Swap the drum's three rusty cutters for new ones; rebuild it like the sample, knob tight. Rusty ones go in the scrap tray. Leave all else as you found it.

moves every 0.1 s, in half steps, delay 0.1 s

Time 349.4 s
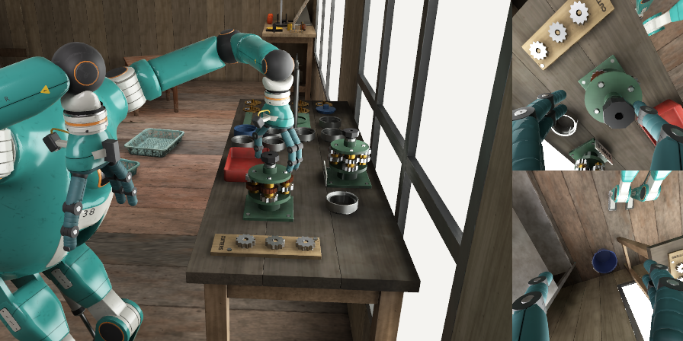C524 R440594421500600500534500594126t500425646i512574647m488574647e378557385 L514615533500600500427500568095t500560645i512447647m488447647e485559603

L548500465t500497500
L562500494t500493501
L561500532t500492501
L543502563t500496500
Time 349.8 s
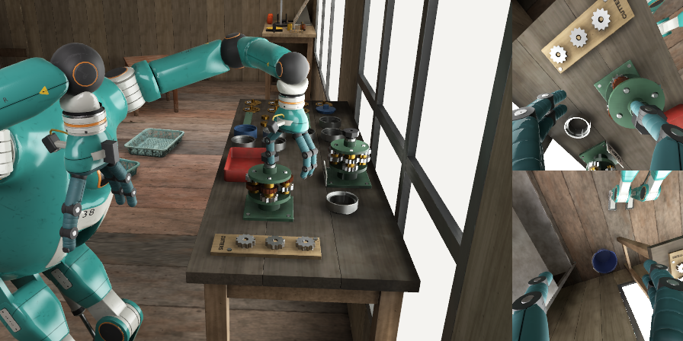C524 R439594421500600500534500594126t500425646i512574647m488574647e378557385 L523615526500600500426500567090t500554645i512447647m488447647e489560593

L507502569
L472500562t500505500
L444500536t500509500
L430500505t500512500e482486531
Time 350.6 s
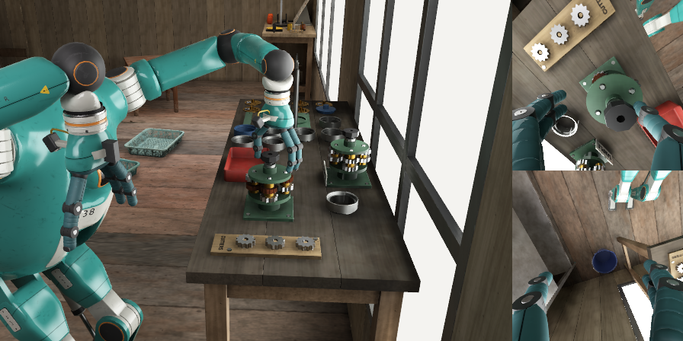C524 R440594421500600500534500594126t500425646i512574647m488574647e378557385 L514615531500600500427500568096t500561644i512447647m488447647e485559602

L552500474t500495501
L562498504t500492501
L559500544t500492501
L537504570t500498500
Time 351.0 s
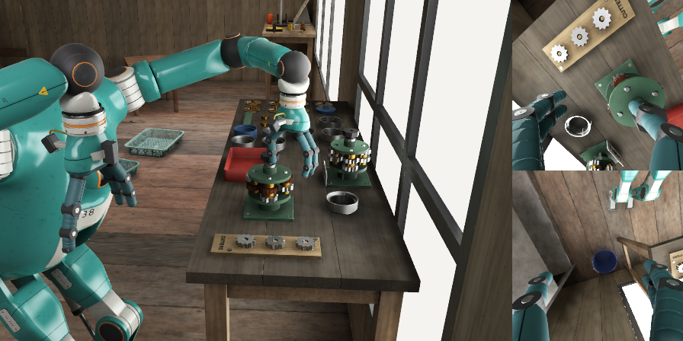C524 R439594421500600500534500594126t500425646i512574647m488574647e378557385 L524614526500600500426500567088t500552645i512447647m488447647e489560592

L497502569t500502500
L463500556t500505500
L438500527t500509500e477488546
L428500494t500512500
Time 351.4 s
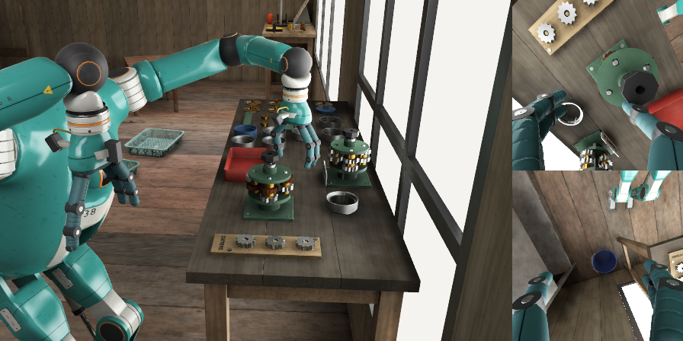C524 R440594422500600500533500594126t500425646i512574647m488574647e378557385 L524615540501600500426500568081t500545646i512447647m488447647e486561602

L438500451t500511499
L467498439
L488500459t500499500
Lt500496500
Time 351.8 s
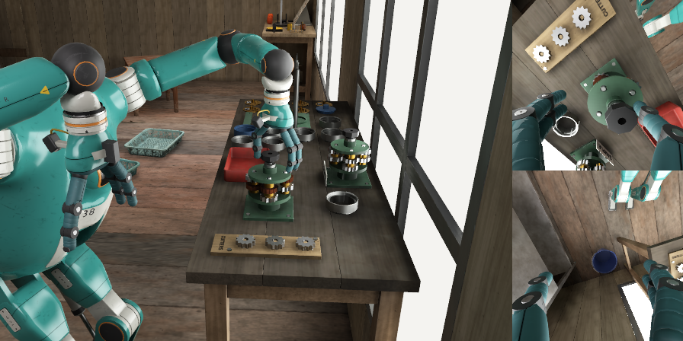C524 R440594421500600500534500594126t500425646i512574647m488574647e378557385 L513615531500600500427500568095t500560645i512447647m488447647e486559602

Lt500496501
Lt500496501
hold
L500500500t500498500
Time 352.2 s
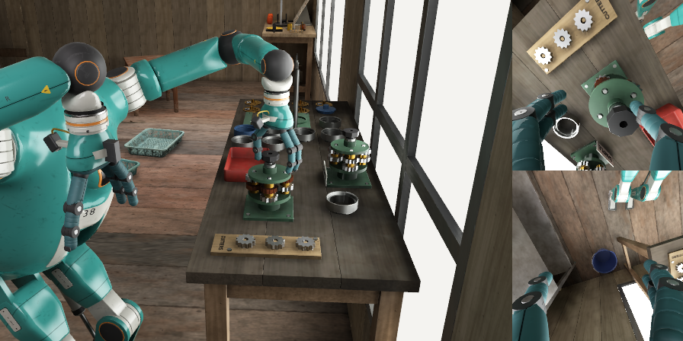C524 R440594422500600500533500594126t500425646i512574647m488574647e378557385 L513615531500600500427500568091t500555646i512447647m488447647e486559600

L510500492
L525500474
L540500471
L554500486t500495500
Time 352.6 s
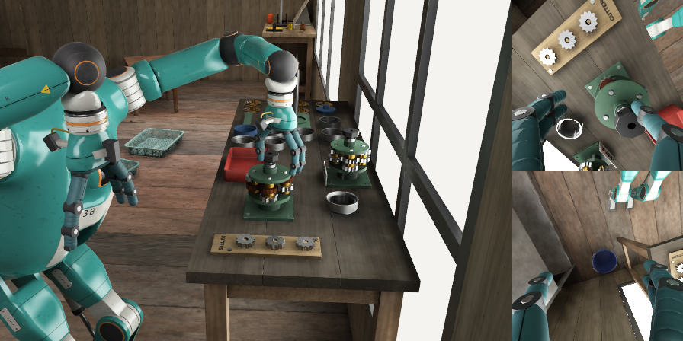C524 R440594422500600500534500594126t500425646i512574647m488574647e378557385 L516615527500600500426500568093t500558645i512447647m488447647e487559598

L557502513t500495500
L551504541t500498500
L533504541e495496513
L514502523t500504500e496496509
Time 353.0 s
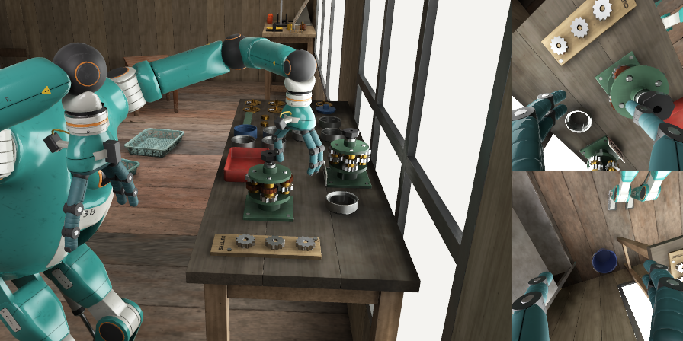C524 R440594421500600500533500594126t500425646i512574647m488574647e378557385 L527615530500600500426500567085t500549645i512447647m488447647e489561594

hold
Lt500505500
Lt500506500
L499500514t500494500i500507500m500507500
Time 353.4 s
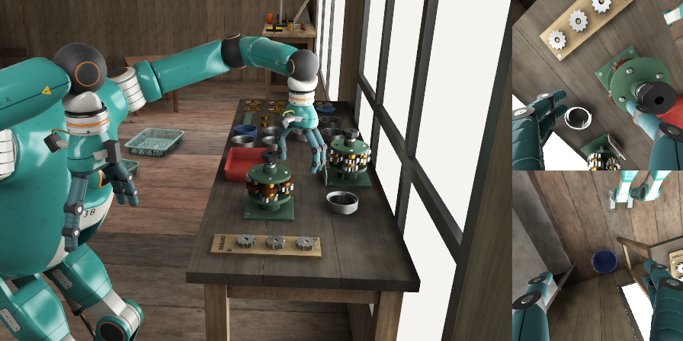C524 R440594421500600500533500594126t500425646i512574647m488574647e378557385 L528615531500600500427500568086t500551646i512447647m488447647e488560595

L501502539t500490500i500511500m500511500
L491502555i500511500m500511500
L471500553t500494500i500511500m500511500
L453500540t500496500i500511500m500511500
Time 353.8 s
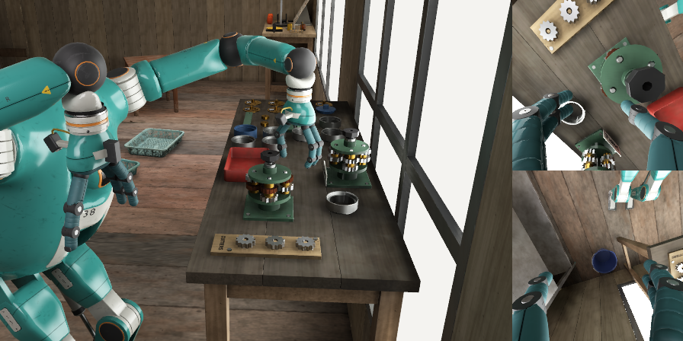C524 R440594422500600500533500594126t500425646i512574647m488574647e378557385 L526615540500600500427500568067t500542646i512458647m488458647e486561601

L444500524t500496500i500512500m500512500
L442498507500508500500t500490500i500512500m500512500
L443498489500524500500t500488500i500512500m500512500
L458500484500526502500t500488500i500506500m500506500e496490501
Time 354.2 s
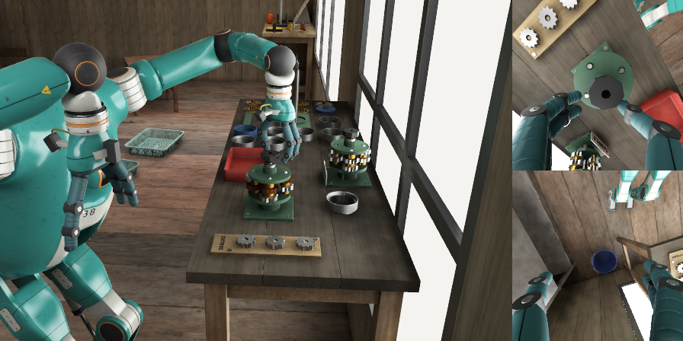C524 R440594422500600500533500594126t500425646i512574647m488574647e378557385 L514615544501600500430501571046t500535646i512471647m488471647e481560611

L482500490500514502500t500498499i500502499m500502499
L495500495500496502500t500493497i500508497m500506497
L497500495500478500500t500486495i500514495m500513496
L496498497500450500500t500481494i500516495m500515495
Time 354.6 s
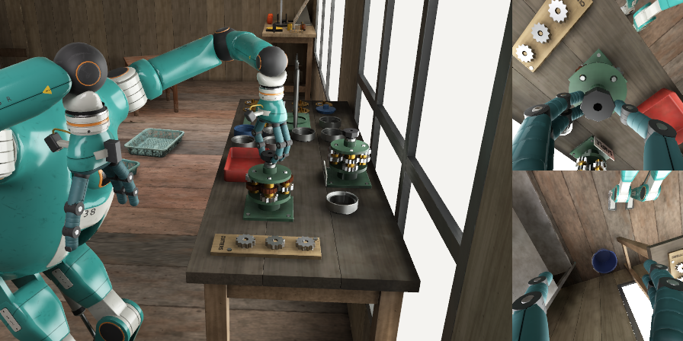C524 R440594422500600500533500594126t500425646i512574647m488574647e378557385 L511615542500600500434500575038t500530645i512474647m488475646e481559611

L496498497500418500500m500514496
L496498497500396502500i500516496m500515496
L497498495500390502500e499490496
L499498496500388500500
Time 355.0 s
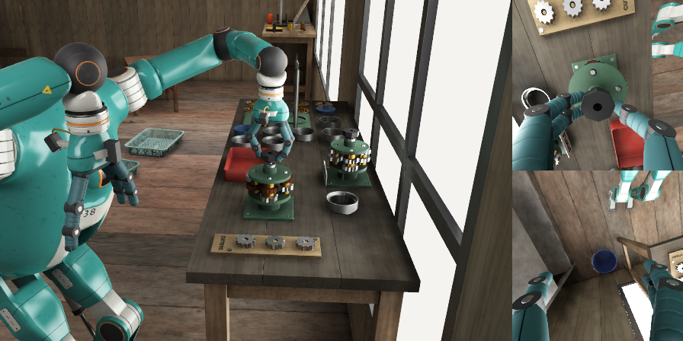C524 R440594422500600500533500594126t500425646i512574647m488574647e378557385 L511615542500600500402500522037t500529645i512474646m488475646e481559611

L499498496498388500500
L499498496498390500500e496488499
L499498496500388500500
L499498496500388500500
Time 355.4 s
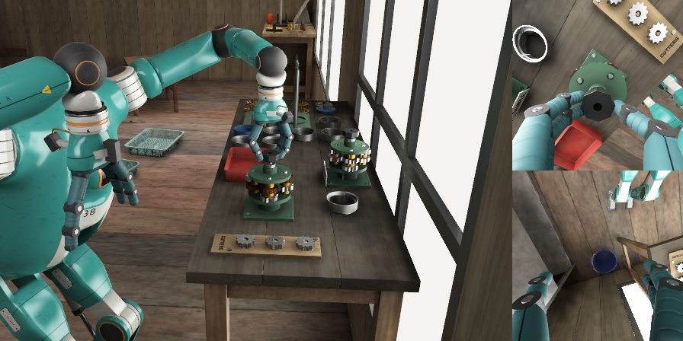C524 R440594422500600500533500594126t500425646i512574647m488574647e378557385 L510615542500600500418500443037t500529645i512474647m488476646e480556611

L501498496498388500500
L501498496498388500500e496488497
L501498496498386500500
L501498496500388500500
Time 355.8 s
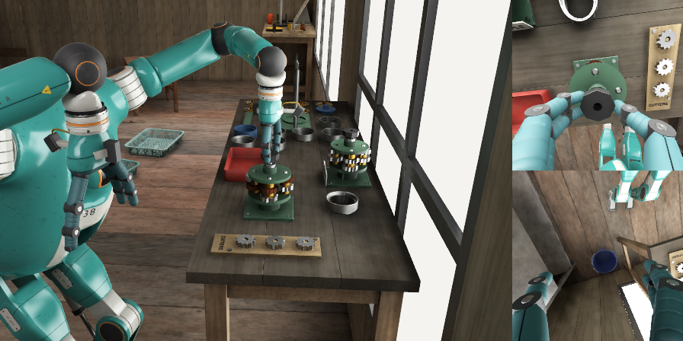C524 R440594422500600500533500594126t500425646i512574647m488574647e378557385 L510615542500600500488500401037t500529645i512474647m488476646e480555610

L502498498500390500500
L502498498498390500500e496490499
L500500500498390500500
L500500500500390500500
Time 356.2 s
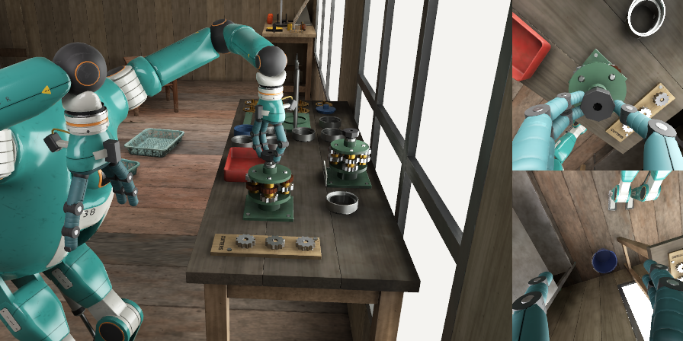C524 R440594422500600500533500594126t500425646i512574647m488574647e378557385 L510615542500600500566500425037t500529645i512474647m488476646e479553610

L502500500500390500500e499492496
L502500500500390500500
L500498500500390500500e496488497
L500500500500390500500
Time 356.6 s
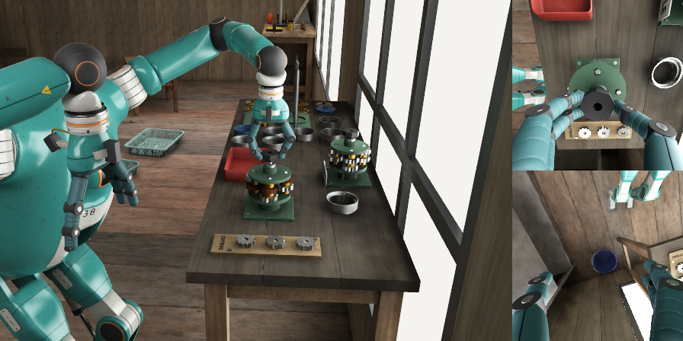C524 R440594421500600500534500594126t500425646i512574647m488574647e378557385 L510615542500600500600500498037t500529645i512474647m488476646e479551610

L500500500500390500500
L500500500500390500500e496490497
L498498500500390500500
L498494500500406500500
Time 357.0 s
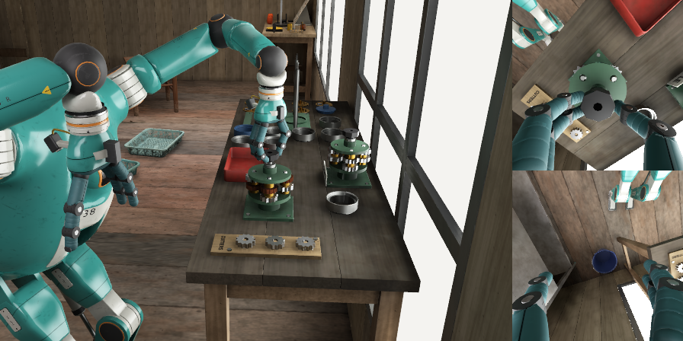C524 R440594422500600500533500594126t500425646i512574647m488574647e378557385 L511615542500600500569500572037t500529645i512475647m488476646e478549609

L498492500498434500500
L498494502498464500500
L498496502
hold
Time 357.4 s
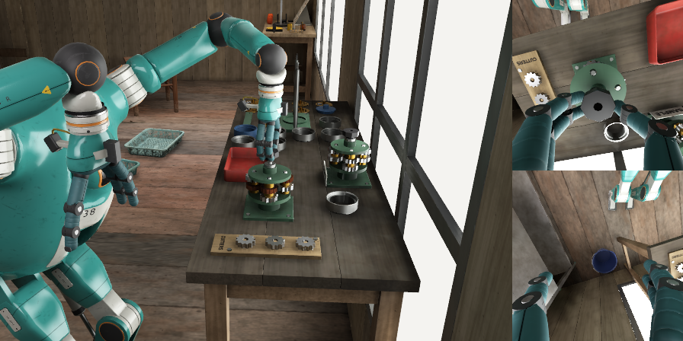C524 R440594422500600500533500594126t500425646i512574647m488574647e378557385 L511614542500600500533500594037t500529645i512475647m488476646e477548609

hold
L500494498
L502490498
L502488498t500484496i500514496m500512497e497490495
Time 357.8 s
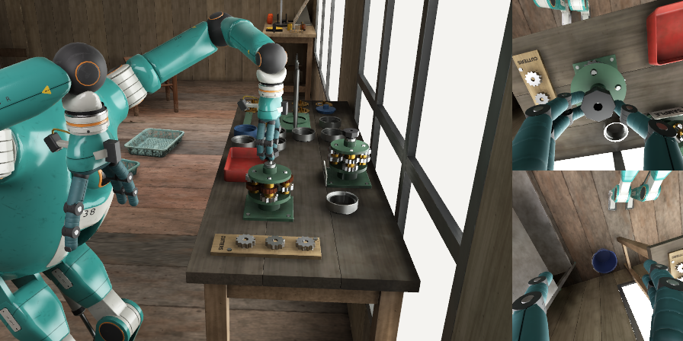C524 R440594422500600500533500594126t500425646i512574647m488574647e378557385 L511613542500600499533500594037t500529645i512475647m488476646e477548609

L504486501t500488497i500512497m500510498
L510482502
L518484503t500487497m500510497
L534490503
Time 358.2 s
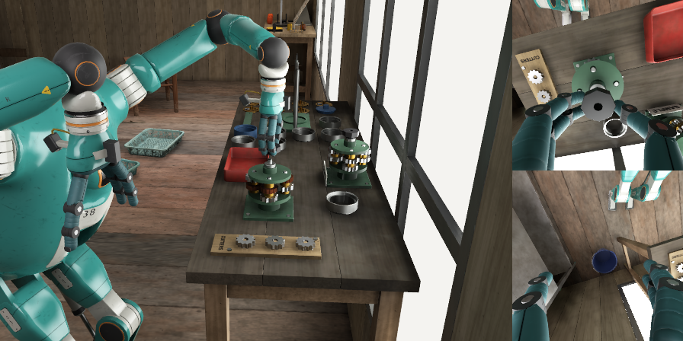C524 R440594421500600500533500594126t500425646i512574647m488574647e378557385 L512609542500600500533500594037t500530645i512475647m488476647e477547608

L552498504
L572512506502500500500
L586528509
L580550508t500486496
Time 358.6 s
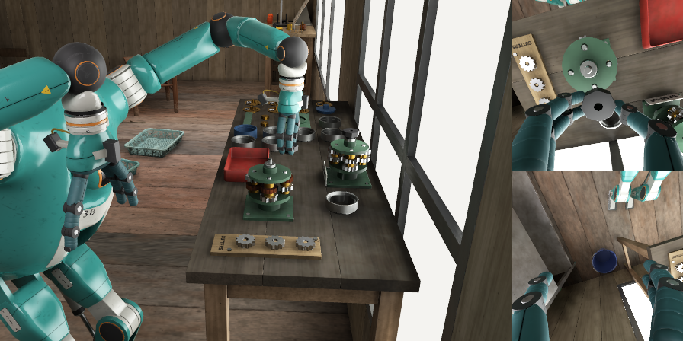C524 R440594422500600500534500594126t500425646i512574647m488574647e378557385 L525610543500600500533500594037t500530645i512475647m488476646e480548604

L562568506t500484496i500514496m500512497
L540584504t500482495i500515495m500513496
L524594503t500481494i500516495m500514496e517532485
L510596502
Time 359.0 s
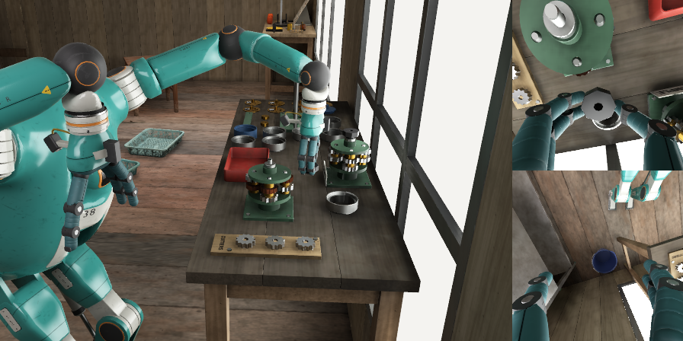C524 R440594422500600500533500594126t500425646i512574647m488574647e378557385 L537626544499600500533500594037t500530645i512475646m488477646e486555598

L502592500
L500582500
L500568500
L500544500
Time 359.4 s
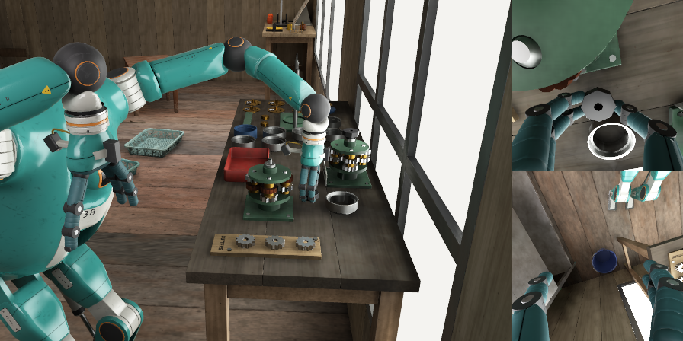C524 R440594422500600500533500594126t500425646i512574647m488574647e378557385 L538646544500600500533500594037t500530645i512475646m488477646e489563596

L500522500
hold
hold
Lt500486496i500512497m500510497
Lt500495499i500504499m500504499
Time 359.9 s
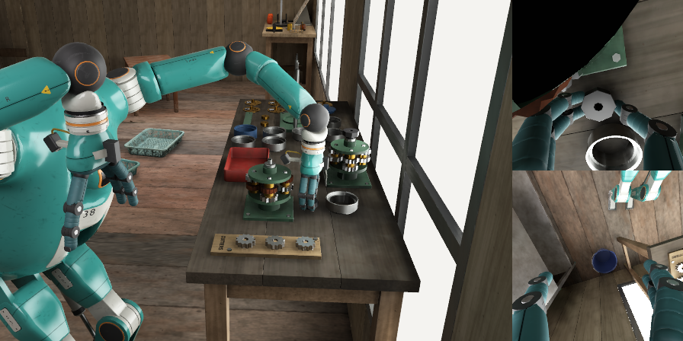C524 R440594421500600500533500594126t500425646i512574647m488574647e378557385 L538650544500600500533500594037t500530645i512475647m488477646e490566595

Lt500501500i500499500m500499500
Lt500502500i500498500m500498500
Lt500503500i500497500m500497500
L500496500t500504500i500496500m500496500
L500478500t500506500i500492500m500490500
L500454498t500503500m500492500
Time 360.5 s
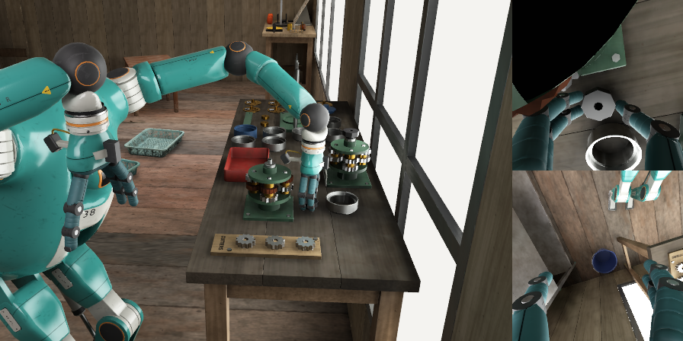C524 R440594421500600500533500594126t500425646i512574647m488574647e378557385 L538649544500600500533500594046t500535645i512471647m488472647e490566595

L498428500t500501500
L498408500t500499500
L492394498500504500500e485454505
L482392498500510500500e480452510
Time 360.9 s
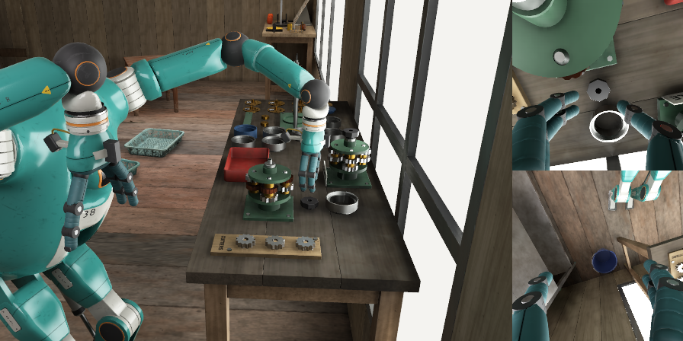C524 R440594422500600500533500594126t500425646i512574647m488574647e378557385 L538632544500600500534500594054t500537645i512465647m488466647e488560597

L466402497500518500500e476456518
L447420498500528502500
L428444494500540502500
L415466496502546500500
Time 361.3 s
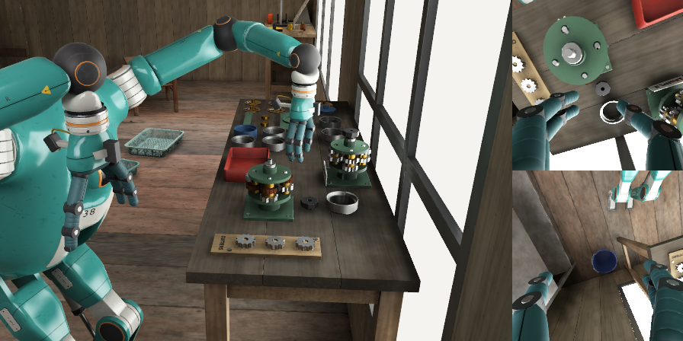C524 R440594421500600500533500594126t500425646i512574647m488574647e378557385 L529612543500600499550501587054t500536645i512465647m488466647e482550601

L423488495502542500500
L438506496500534502500
L458522496500522502500
L476530497500512502500
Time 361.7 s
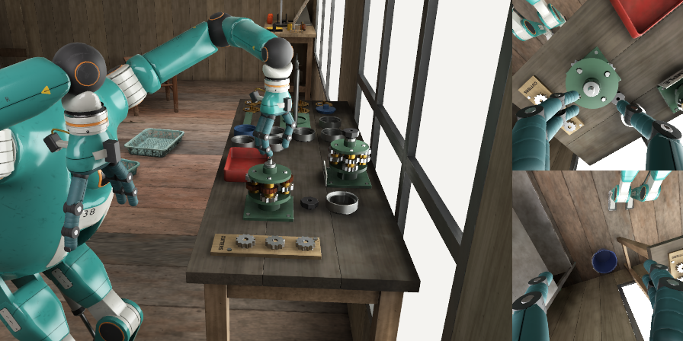C524 R440594422500600500533500594126t500425646i512574647m488574647e378557385 L513611543500600500572500569054t500536645i512465647m488466647e478548608

L490536500500506500500
L498540502
L500538500
L500534500
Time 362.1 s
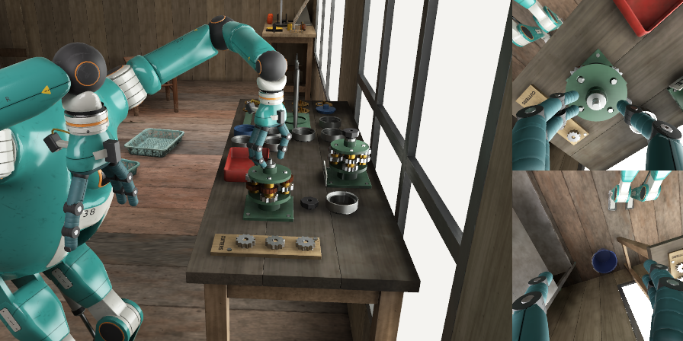C524 R440594422500600500533500594126t500425646i512574647m488574647e378557385 L511619543501600500575500566054t500536645i512465647m488466647e478551610

L500524500
L500514500
L500506500
hold
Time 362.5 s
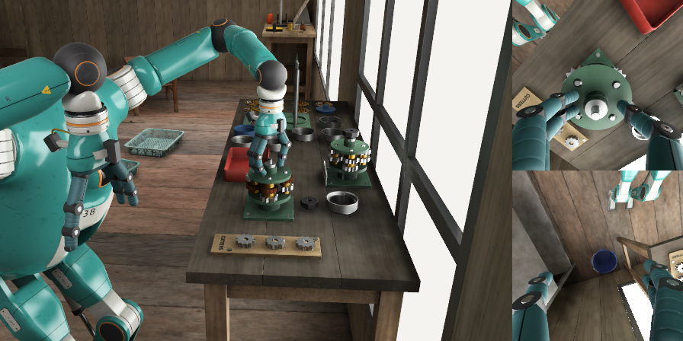C524 R440594422500600500533500594126t500425646i512574647m488574647e378557385 L511623543500600500575500566054t500536645i512465647m488466647e479553609

hold
L500502500
L500504500
hold
hold
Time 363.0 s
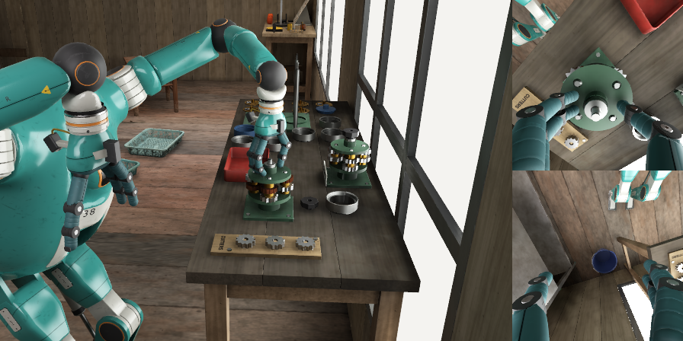C524 R440594422500600500533500594126t500425646i512574647m488574647e378557385 L511624543500600500575500566054t500536645i512465647m488466647e479553610

L502500500t500492500i500508500m500508500
L504500503t500488500i500512500m500512500
Lt500488500i500512500m500512500
Lt500488500i500512500m500512500
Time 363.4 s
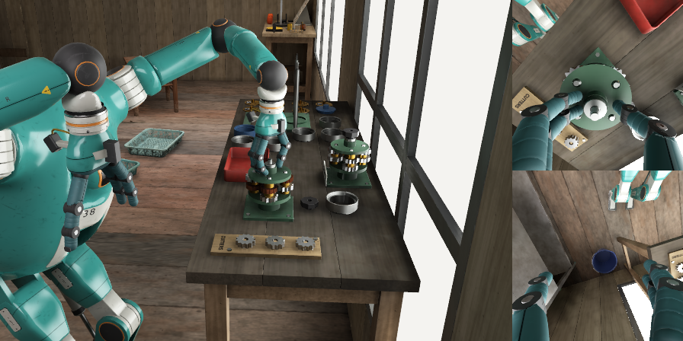C524 R440594421500600500533500594126t500425646i512574647m488574647e378557385 L511623543500600500575500566038t500528645i512472647m488473647e479553610

L500500500t500495499i500504499m500504499
Lt500488495i500509496m500510496
Lt500479490i500516493m500517493
Lt500478490i500518494m500519493
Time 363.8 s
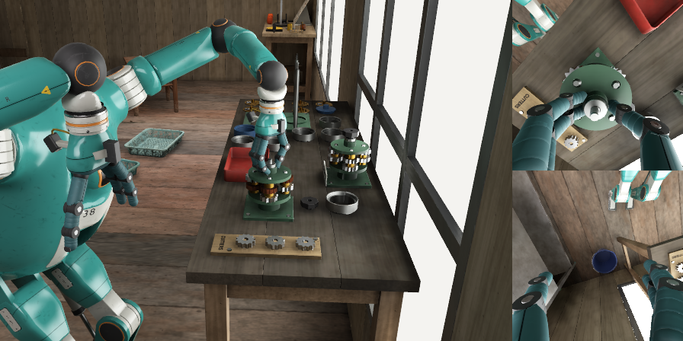C524 R440594421500600500533500594126t500425646i512574647m488574647e378557385 L511624543500600500575500566027t500522645i512477646m488477646e479553610

Lt500477490i500520494m500521493
hold
Li500520493
hold
L502494500e496490499
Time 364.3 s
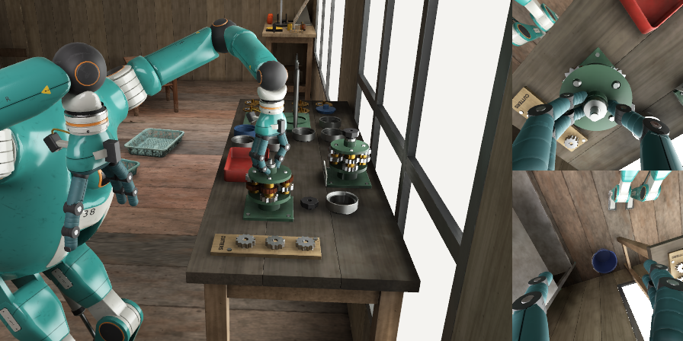C524 R440594421500600500533500594126t500425646i512574647m488574647e378557385 L511624543500600500575500566025t500521644i512478646m488478646e479553610

L502486500
L502472500500500500500
L502458500
L500450500
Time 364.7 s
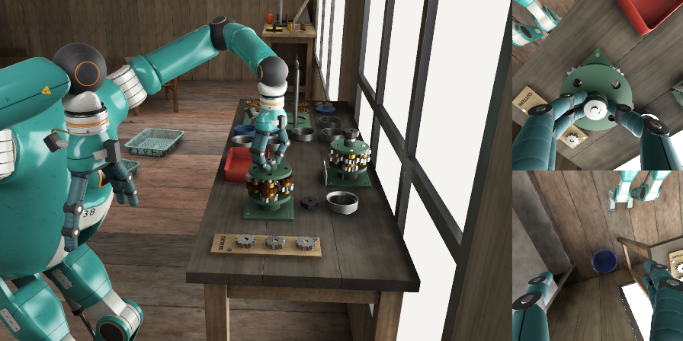C524 R440594421500600500533500594126t500425646i512574647m488574647e378557385 L511620543500600500575500566025t500521644i512478646m488478646e479551609

L500450500
L506456511
L514466533
L525484558
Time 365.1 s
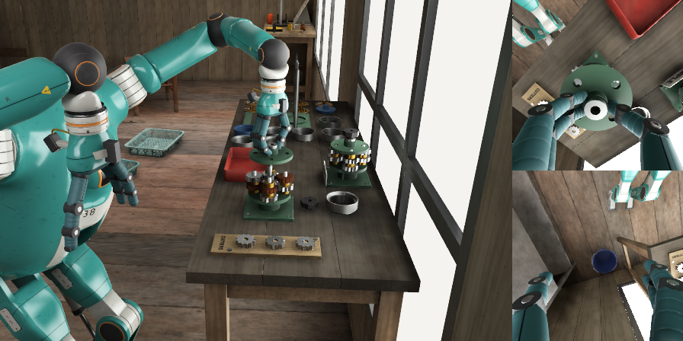C524 R440594421500600500533500594126t500425646i512574647m488574647e378557385 L512610545500600500575500566025t500521644i512478646m488478646e477549610

L537504583500502500500
L544528600
L543554602e477526544
L538574589e483524533
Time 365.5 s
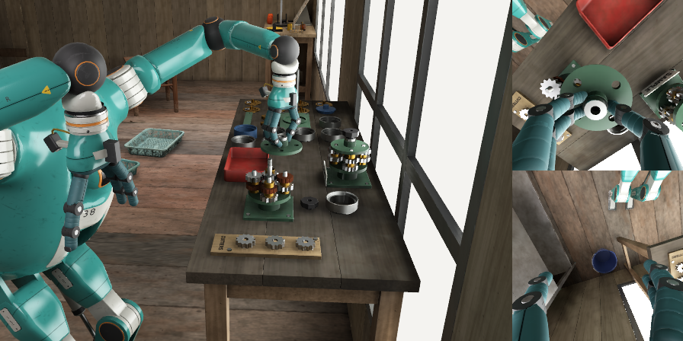C524 R440594422500600500533500594126t500425646i512574647m488574647e378557385 L521613563500600499576500565025t500521644i512478646m488478646e473553619

L528586567500502500500e492524521
L516594542
L507596518
L502586502
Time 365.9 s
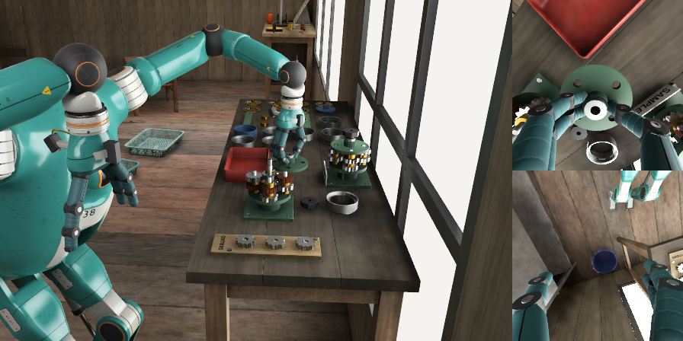C524 R440594422500600500533500594126t500425646i512574647m488574647e378558385 L526633576499600499576501565025t500521644i512478646m488478646e471558624

L500574498
L500556500
L498532500
L498512500
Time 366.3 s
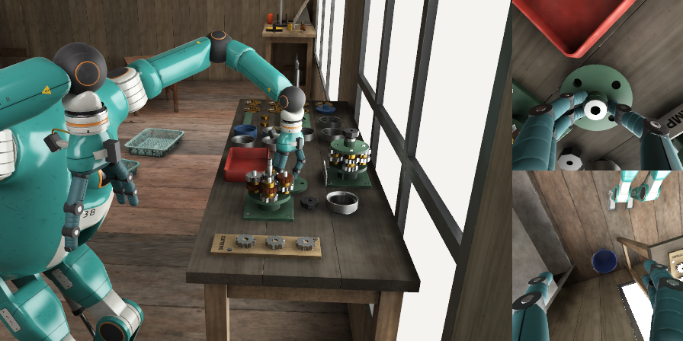C524 R440594421500600500533500594126t500425646i512574647m488574647e378557385 L526648576500600500576501565025t500521644i512478646m488478646e474563623

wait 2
L500500500t500482493i500515495m500516495
Lt500494498i500505499m500505499
Lt500501500i500499500m500499500
Lt500502500i500498500m500498500
L500498500t500503500i500497500m500497500
